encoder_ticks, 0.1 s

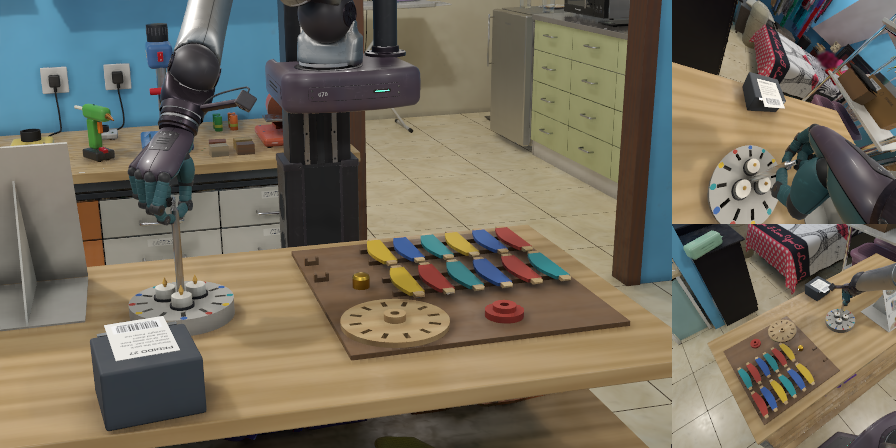R joints 44 56 17 78 -50 15 42, 618 -354 146, 0 0 -100, 82 -58 0, 1, tips 20 35 106, 18 57 109, 7 45 69, -10 41 62, -22 41 56. Torso joints 829. Base. Camera 1966 -395 561, -93 20 -30, 21 98 -3
2551,2683,2245,2930,1474,2224,2521,1,20,35,106,18,57,109,7,45,69,-10,41,62,-22,41,56,829,0,0,2048

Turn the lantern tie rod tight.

2551,2684,2248,2928,1475,2228,2518,5,21,33,105,18,62,108,7,45,68,-10,41,62,-22,41,56,829,0,0,2048
